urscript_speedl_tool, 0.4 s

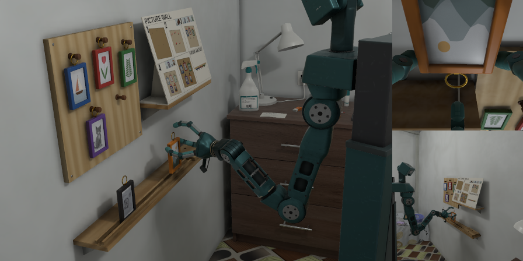R -96 547 1535, -91 -17 37, -25 -50 -83, 89, tips 0 -57 153, 47 27 152, -40 23 152. Base. Camera 1473, -1 32 95, 100 4 0

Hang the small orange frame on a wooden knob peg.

speedl(in_tool([-0.022, 0.226, 0.032, 0.00, 0.00, 0.00]), a=5)
rq_move(125)
set_thumb([0.000, -0.003, 0.000])
set_index([0.006, 0.001, 0.001])
set_middle([-0.007, 0.003, 0.000])
set_base([0.000, 0.000, 0.000])
